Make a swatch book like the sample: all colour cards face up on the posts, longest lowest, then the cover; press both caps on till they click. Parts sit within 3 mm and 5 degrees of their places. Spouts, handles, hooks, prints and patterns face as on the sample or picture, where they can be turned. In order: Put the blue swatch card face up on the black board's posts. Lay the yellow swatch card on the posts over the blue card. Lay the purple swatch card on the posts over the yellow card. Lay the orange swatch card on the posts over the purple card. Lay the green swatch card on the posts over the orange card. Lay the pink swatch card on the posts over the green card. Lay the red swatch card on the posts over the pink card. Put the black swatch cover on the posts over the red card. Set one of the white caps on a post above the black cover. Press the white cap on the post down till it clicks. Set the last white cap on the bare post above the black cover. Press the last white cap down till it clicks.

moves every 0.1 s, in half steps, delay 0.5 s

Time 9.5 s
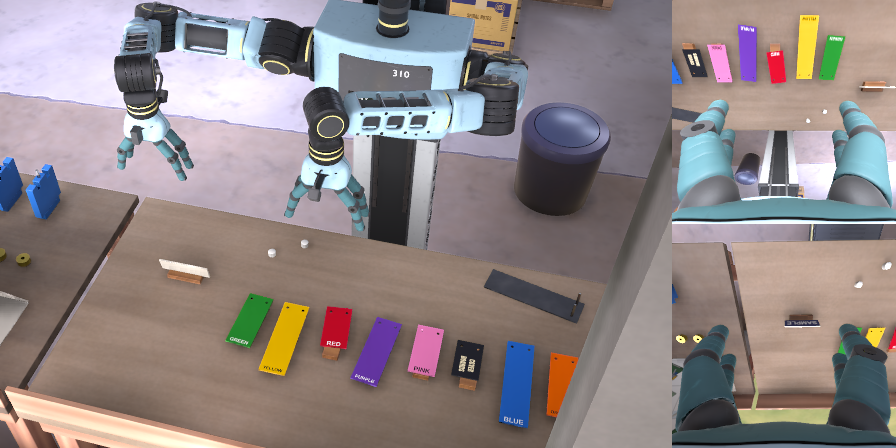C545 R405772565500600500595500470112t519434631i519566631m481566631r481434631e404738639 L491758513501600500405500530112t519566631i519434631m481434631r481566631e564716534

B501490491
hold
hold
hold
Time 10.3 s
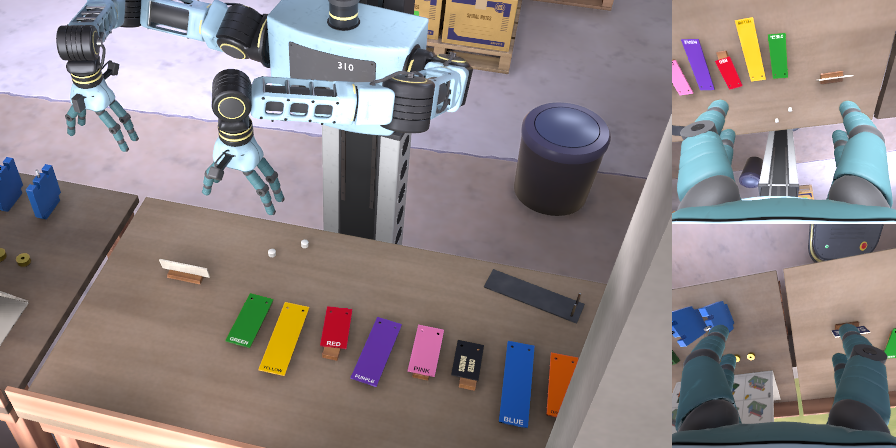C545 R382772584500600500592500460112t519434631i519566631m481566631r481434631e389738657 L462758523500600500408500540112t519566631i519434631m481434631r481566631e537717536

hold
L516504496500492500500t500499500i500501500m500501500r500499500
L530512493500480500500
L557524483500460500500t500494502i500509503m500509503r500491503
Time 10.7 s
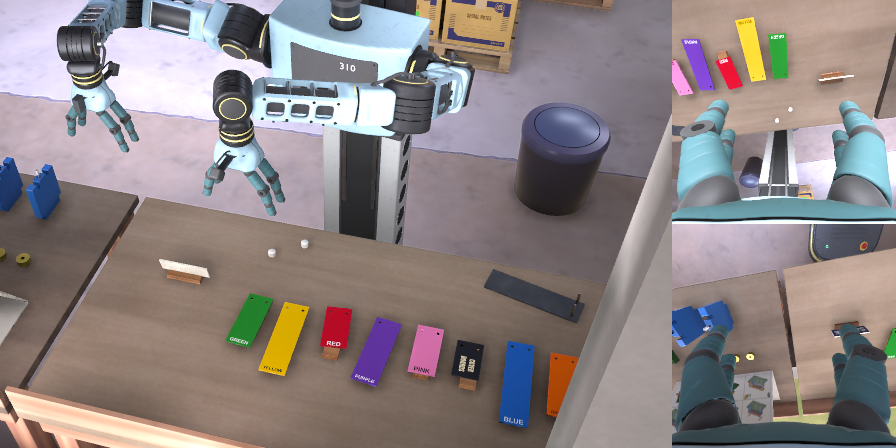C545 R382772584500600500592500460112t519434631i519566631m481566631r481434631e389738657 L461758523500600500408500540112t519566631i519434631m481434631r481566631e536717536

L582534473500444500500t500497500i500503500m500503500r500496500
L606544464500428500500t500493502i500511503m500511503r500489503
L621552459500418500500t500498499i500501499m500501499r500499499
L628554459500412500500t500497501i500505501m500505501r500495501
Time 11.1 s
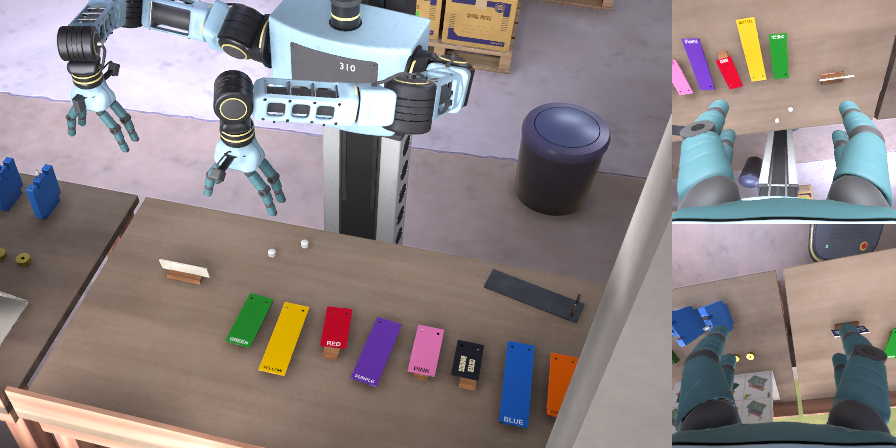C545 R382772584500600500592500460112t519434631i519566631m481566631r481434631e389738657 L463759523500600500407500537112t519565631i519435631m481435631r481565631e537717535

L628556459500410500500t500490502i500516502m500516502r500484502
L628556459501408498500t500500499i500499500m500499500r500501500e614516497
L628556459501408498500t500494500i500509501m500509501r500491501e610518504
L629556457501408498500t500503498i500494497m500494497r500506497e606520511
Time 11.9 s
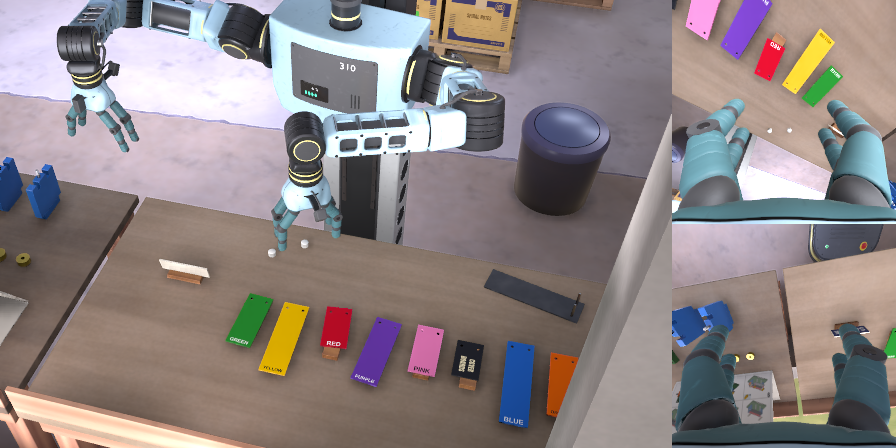C545 R382772584500600500592500460112t519434631i519566631m481566631r481434631e389738657 L496774510500600500410500456092t519555632i519448634m481448634r481552634e570720529

L629556457501410498500t500499499i500501499m500501499r500499499
L628558459501410498500t500488500i500518499m500518499r500482499
L628558459501408498500t500499500i500503500m500503500r500497500
L627558456498408499500t500491500i500513499m500513499r500487499
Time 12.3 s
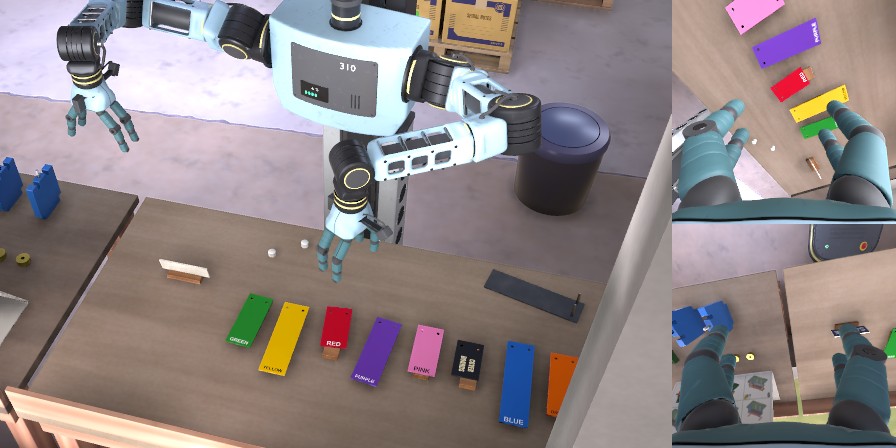C545 R382772584500600500592500460112t519434631i519566631m481566631r481434631e389738657 L515783503499600500441499419077t519549633i519455633m481455633r481544633e587725531

L627556456498408499500t500503499i500493499m500493499r500508499e555530536
L627556456498410499500t500501499i500494499m500494499
L628556459499410497500t500502499i500494499m500494499r500507499
L628556459501410498500
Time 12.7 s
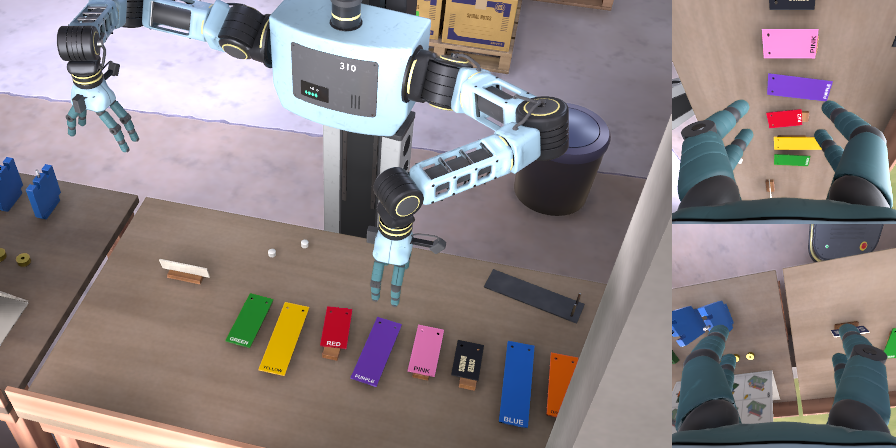C545 R382772584500600500592500460112t519434631i519566631m481566631r481434631e389738657 L535791496499600501486500401067t519544632i519461632m481461632r481539632e600731536

L629556457501410498500r500499500
L627556456498410499500t500495500i500509500m500509500r500491500
L629558457498410499500t500496500i500503500m500503500r500496500
L624558458498410499500t500491500i500513500m500513500r500488500
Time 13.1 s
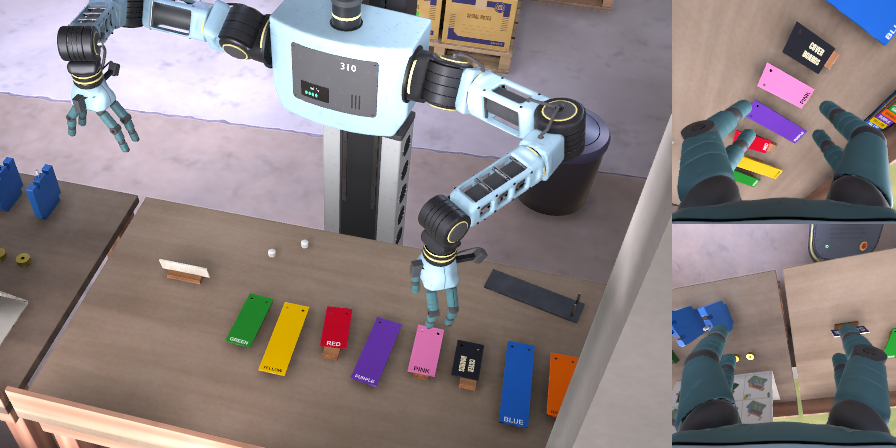C545 R382772584500600500592500460112t519434631i519566631m481566631r481434631e389738657 L554800488499600500534500406074t519546631i519456631m481456631r481545631e609736542

L620560461499414497500t500499500i500501500m500501500r500499500
L600566467499428497500t500500501i500499500m500499500r500501500
L577570474499446497500t500502500
L547566484498466499500
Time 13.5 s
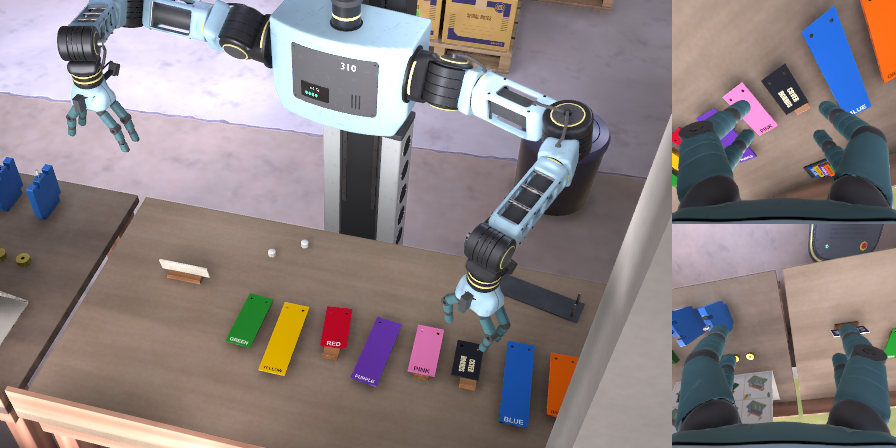C545 R382772584500600500592500460112t519434631i519566631m481566631r481434631e389738657 L574809481499600501574501433065t519542631i519460631m481460631r481540631e613740545

L524554491
L510536499
hold
hold
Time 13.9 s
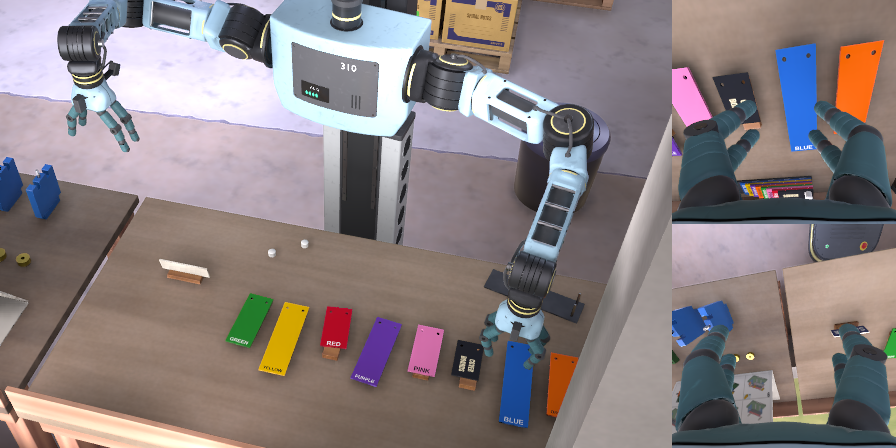C545 R382772584500600500592500460112t519434631i519566631m481566631r481434631e389738657 L590820475500600501595501468062t519540631i519462631m481462631r481539631e613743545

hold
hold
hold
hold
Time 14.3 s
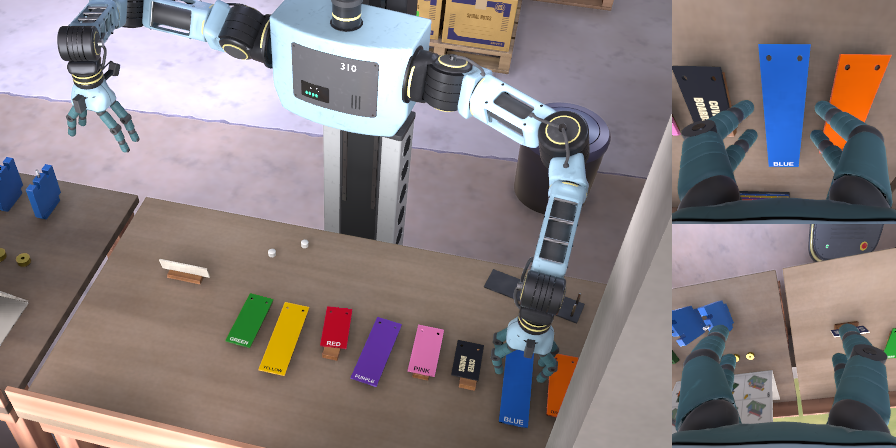C545 R382772584500600500592500460112t519434631i519566631m481566631r481434631e389738657 L593827474500600501597500476063t519540631i519461631m481461631r481540631e612745544

hold
hold
hold
hold
hold
L501498503
hold
hold
L499498502
hold
L499498502
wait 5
L502508501
L500518500500498500500
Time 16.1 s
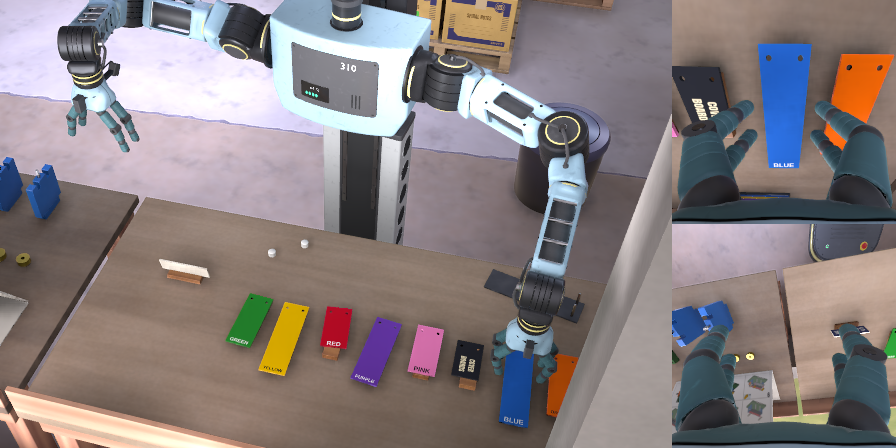C545 R382772584500600500592500460112t519434631i519566631m481566631r481434631e389738657 L593827474500600500597500476063t519540631i519461631m481461631r481540631e612745544

L500526500
L500528500i500501500m500501500r500499500
L499526502t500497500i500504500m500504500r500496500
L501524503i500502500m500502500r500497500
Li500504500m500504500r500496500
Li500501500m500501500r500499500
hold
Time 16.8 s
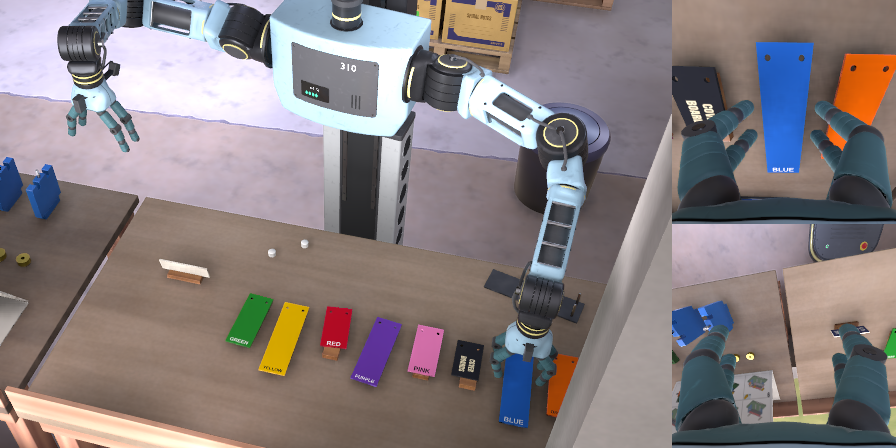C545 R382772584500600500592500460112t519434631i519566631m481566631r481434631e389738657 L593830474500600500597500476063t519540631i519461631m481461631r481540631e610746542

Lt500495500i500504500m500504500r500496500
Lt500497500
Lt500496500
Li500503500m500504500r500496500
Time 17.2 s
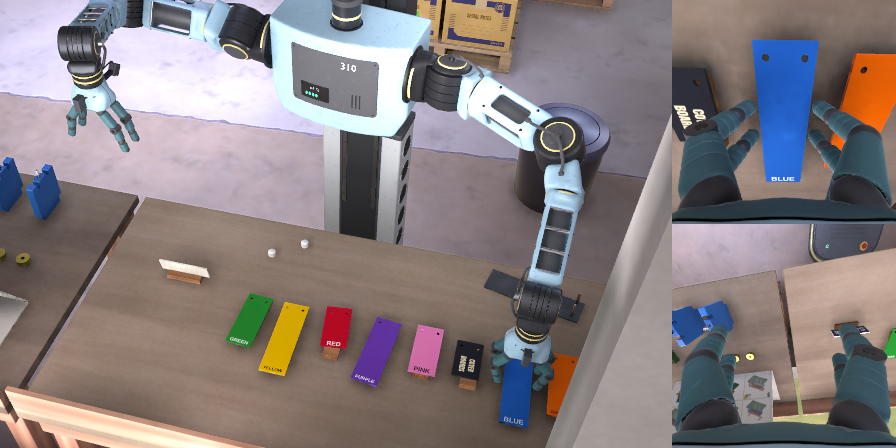C545 R382772584500600500592500460112t519434631i519566631m481566631r481434631e389738657 L593833474500600500597500476057t519537631i519464631m481464631r481536631e610747542

Lm500503500r500497500
hold
hold
L499490502
L501478503
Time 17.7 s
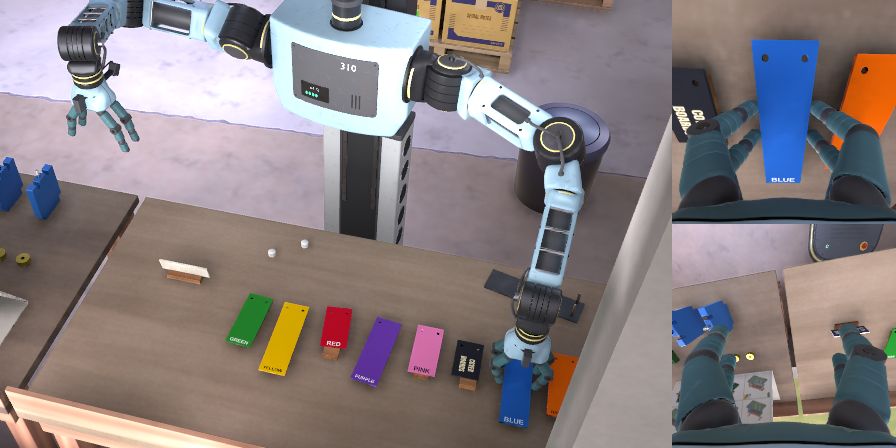C545 R382772584500600500592500460112t519434631i519566631m481566631r481434631e389738657 L593833474500600500597500476051t519534631i519466631m481466631r481534631e610747542

L501460503500502500500
L503448507500506500500
L503442514500512500500
L505444522500520500500
L509456531500530500500
L513470541500538500500
L518484548500546500500
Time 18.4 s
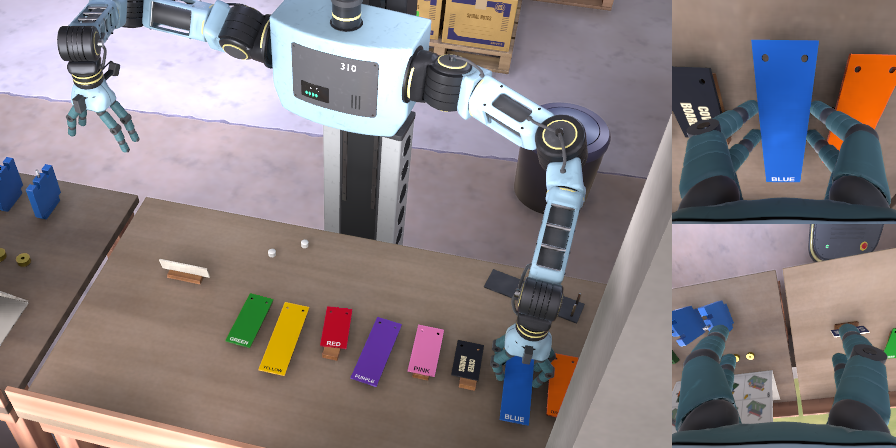C545 R382772584500600500592500460112t519434631i519566631m481566631r481434631e389738657 L593829474500600500597500476051t519534631i519466631m481466631r481534631e611746543

L517492553500550500500
L518498555500554500500
L518498555500554500500
L518500555500554500500
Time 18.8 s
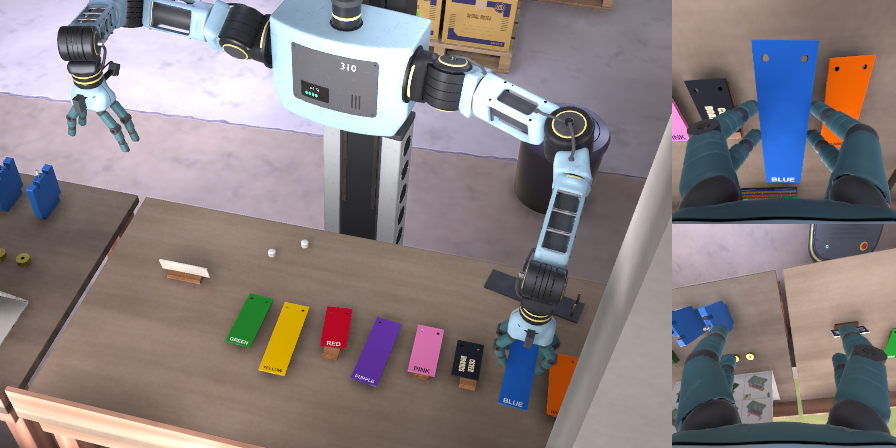C545 R382772584500600500592500460112t519434631i519566631m481566631r481434631e389738657 L594821478500600500593500463051t519534631i519466631m481466631r481534631e616745548

L520498556500554500500
L520500556500554500500
L520500556502554501500
L520500556503554499500
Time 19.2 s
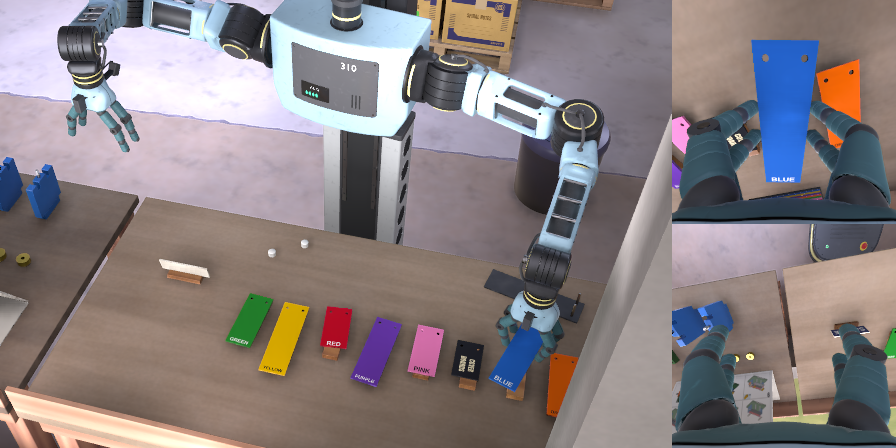C545 R382772584500600500592500460112t519434631i519566631m481566631r481434631e389738657 L597821486500600500579500439051t519534631i519466631m481466631r481534631e622747556

L518498555502554501500
L518498555500554500500
L517498557500554500500
L519500558500554500500
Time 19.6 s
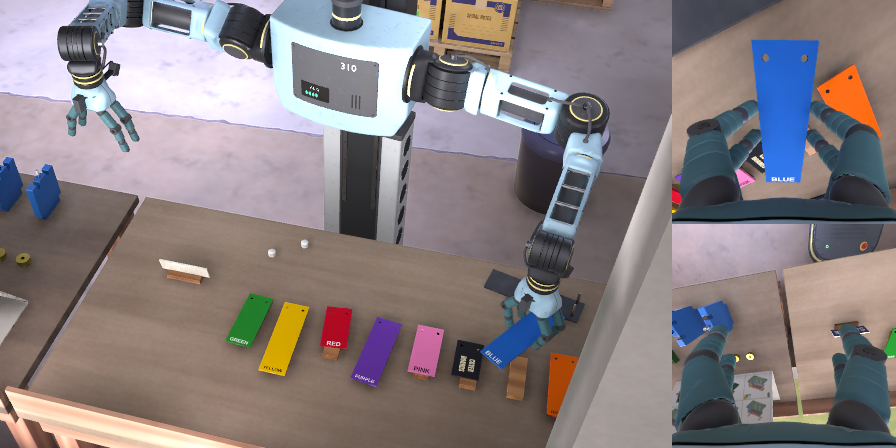C545 R382772584500600500592500460112t519434631i519566631m481566631r481434631e389738657 L600821494500600499558499419051t519534631i519466631m481466631r481534631e626749565

L520500556500554500500
L520500556500554500500
L520500556500554500500e506510555
L518498555501554498500e505510557
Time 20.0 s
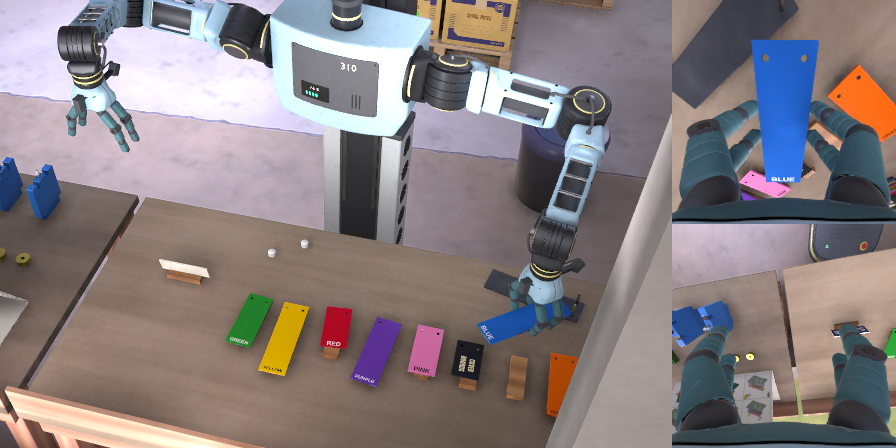C545 R382772584500600500592500460112t519434631i519566631m481566631r481434631e389738657 L603821502500600500532500405051t519534631i519466631m481466631r481534631e629751573

L518500555500554500500e502512558
L518500555500554500500e501508557
L518504555502552501500e500502554
L517508550502550501500e499502548
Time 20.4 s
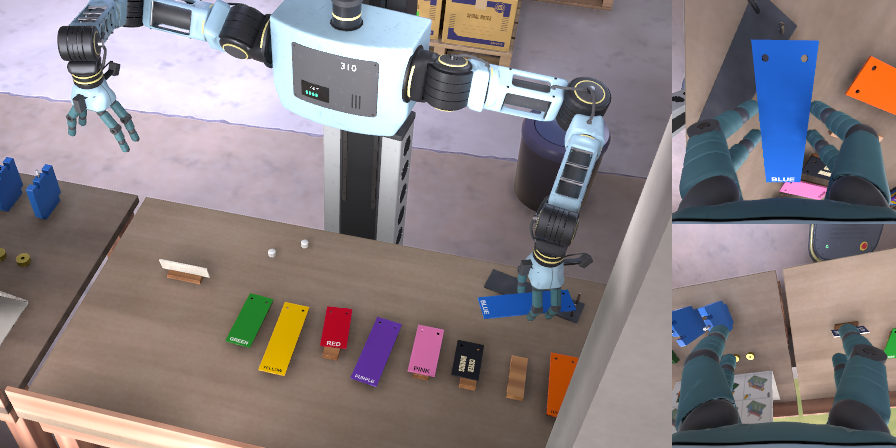C545 R382772584500600500592500460112t519434631i519566631m481566631r481434631e389738657 L606821511500600499503499400051t519534631i519466631m481466631r481534631e631752583

L514512546502544501500
L511514535500534500500
L509514527500524500500
L506512518500514500500
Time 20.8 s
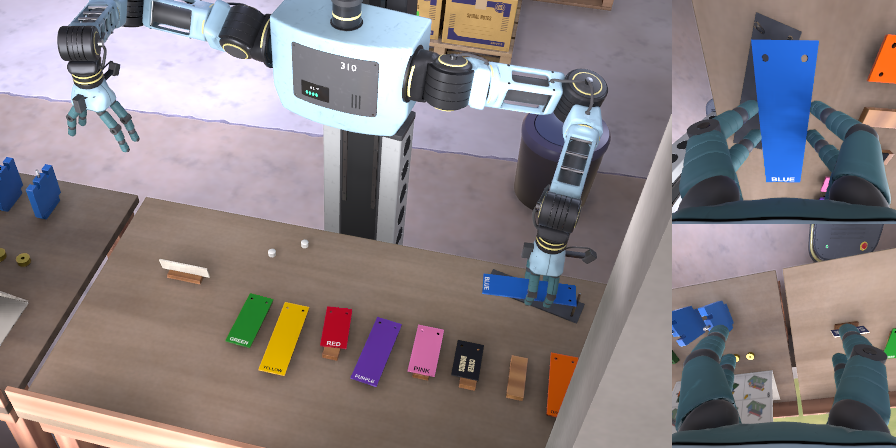C545 R382772584500600500592500460112t519434631i519566631m481566631r481434631e389738657 L609821519500600499475499403051t519534631i519466631m481466631r481534631e631754592

L504510509500508500500
hold
hold
hold
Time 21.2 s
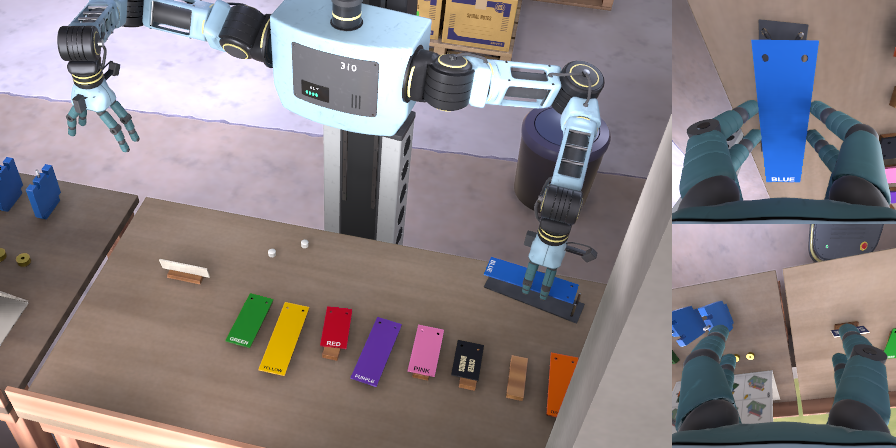C545 R382772584500600500592500460112t519434631i519566631m481566631r481434631e389738657 L611823525500600500455500411051t519534631i519466631m481466631r481534631e631754598

hold
hold
hold
hold
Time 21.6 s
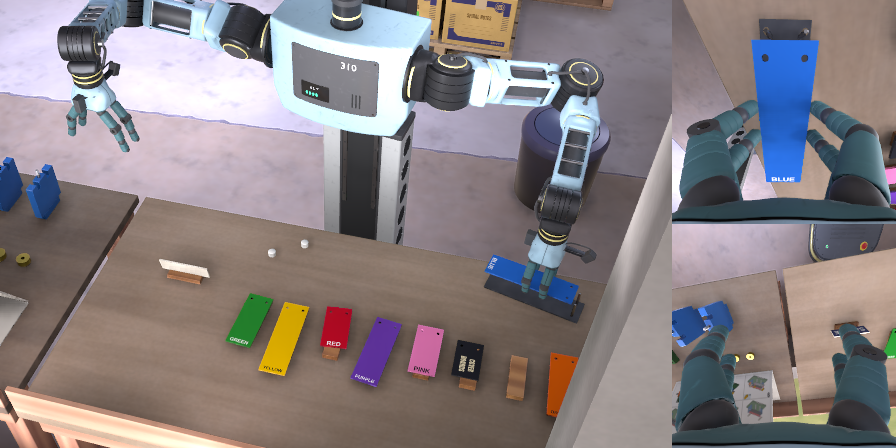C545 R382772584500600500592500460112t519434631i519566631m481566631r481434631e389738657 L611824526500600500452500412051t519534631i519466631m481466631r481534631e631754599

L508500498
L515500495
L522502490
L523502488
L521502489
L513504494
L508508498
L503510502
L502510501
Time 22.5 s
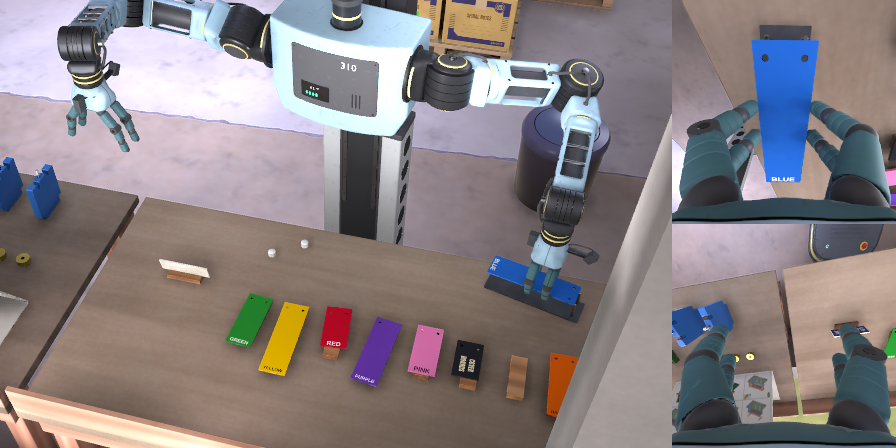C545 R382772584500600500592500460112t519434631i519566631m481566631r481434631e389738657 L614824525500600500452500412051t519534631i519466631m481466631r481534631e631753598

L502510501
hold
L499506502
L499502502
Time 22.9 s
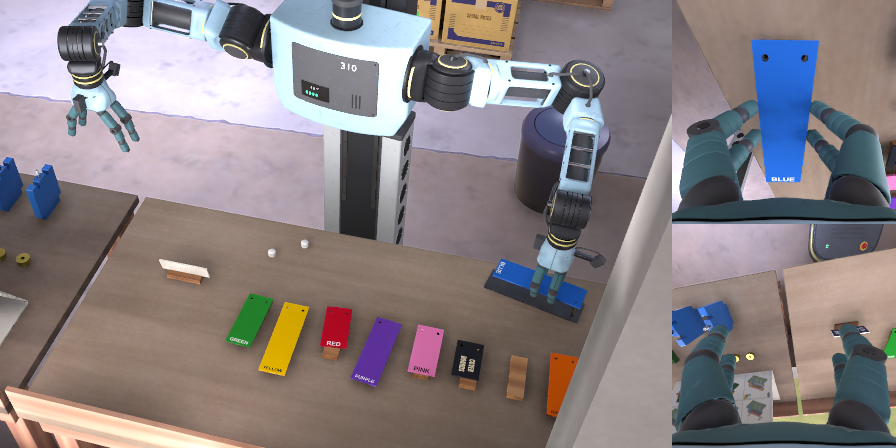C545 R382772584500600500592500460112t519434631i519566631m481566631r481434631e389738657 L616825524500600500452500412051t519534631i519466631m481466631r481534631e631753597

hold
hold
hold
L501500503
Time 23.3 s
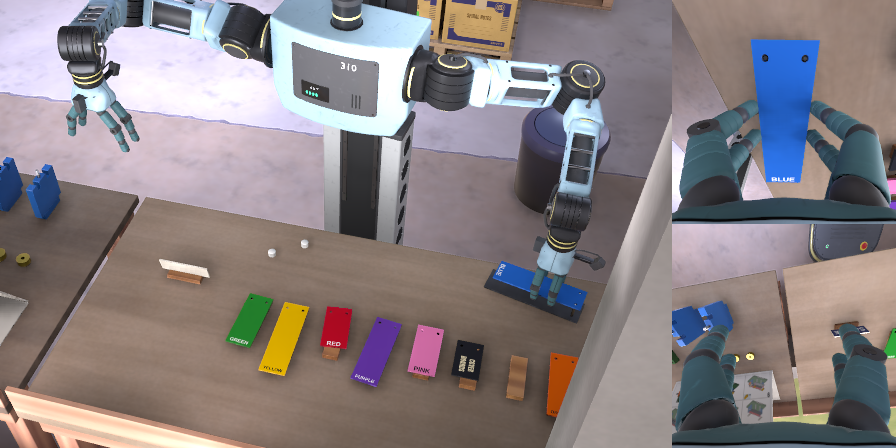C545 R382772584500600500592500460112t519434631i519566631m481566631r481434631e389738657 L616827524500600500452500412051t519534631i519466631m481466631r481534631e631753596

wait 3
L499508502e499506497
L501518503e499506497
L502526501e500506493
L502528501e500504493
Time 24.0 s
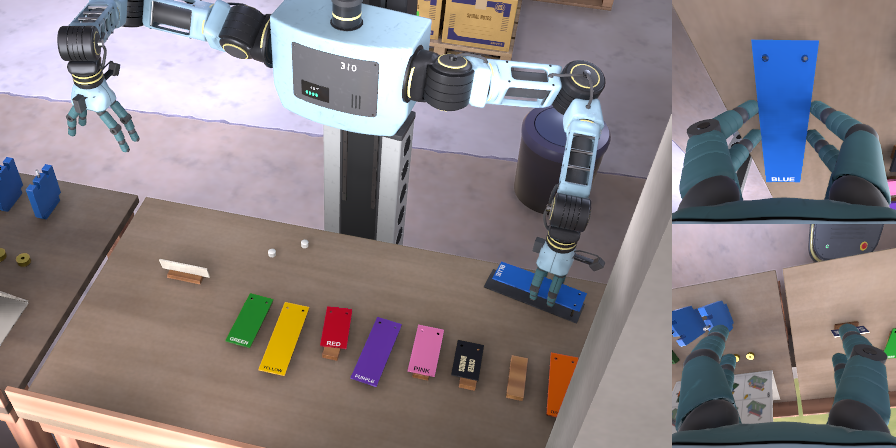C545 R382772584500600500592500460112t519434631i519566631m481566631r481434631e389738657 L616827524500600500452500412051t519534631i519466631m481466631r481534631e631753596

L501528503e500504493
L499526502
L499522502
L500516500t500499500
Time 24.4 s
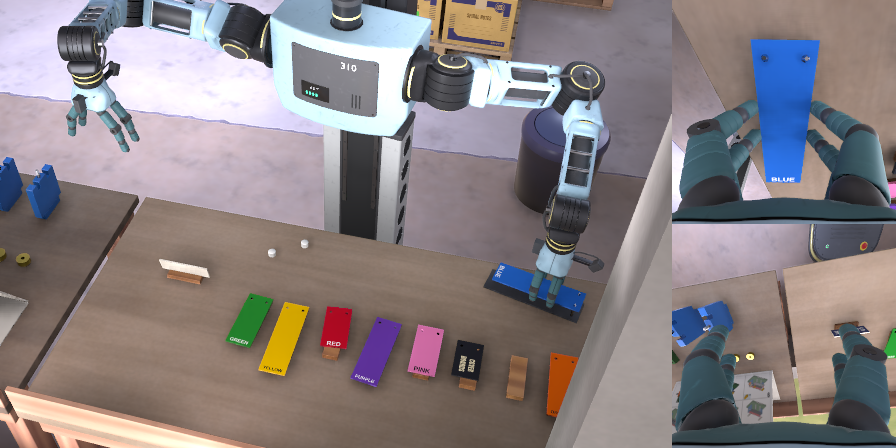C545 R382772584500600500592500460112t519434631i519566631m481566631r481434631e389738657 L616829524500600500452500412051t519534631i519466631m481466631r481534631e631754596

Li500501500m500501500r500499500
L501504503t500501500i500499500m500499500r500501500
L501502503t500503500i500496500m500496500r500504500
Lt500505500i500496500m500496500r500504500
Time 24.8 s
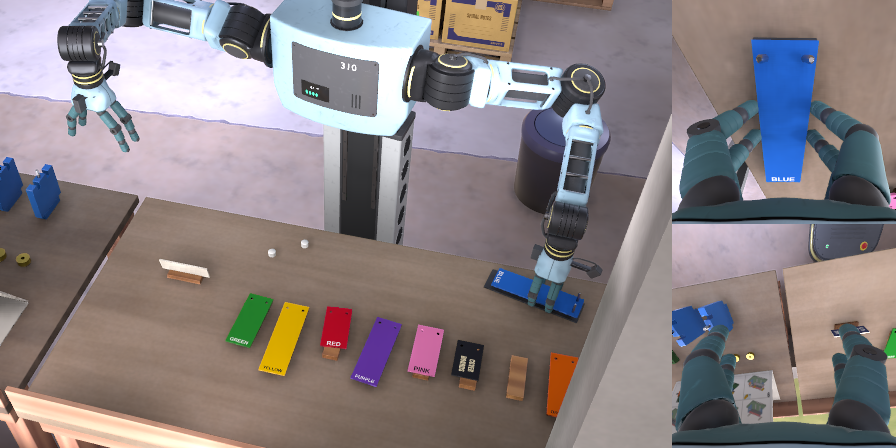C545 R382772584500600500592500460112t519434631i519566631m481566631r481434631e389738657 L616834524500600500452500412051t519534631i519466631m481466631r481534631e631754595

Lt500504500r500504500
Lt500502500i500497500m500497500
Li500497500
Li500497500m500497500
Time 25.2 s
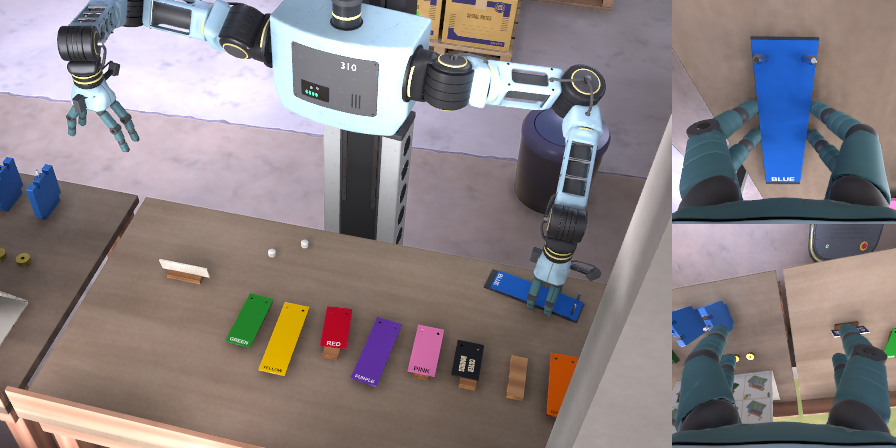C545 R382772584500600500592500460112t519434631i519566631m481566631r481434631e389738657 L616835524500600500452500412054t519535631i519465631m481465631r481535631e631754594

Li500497500
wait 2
L502490501
L499476502t500502500i500497500m500497500r500503500
L496458500i500499500m500498500r500502500
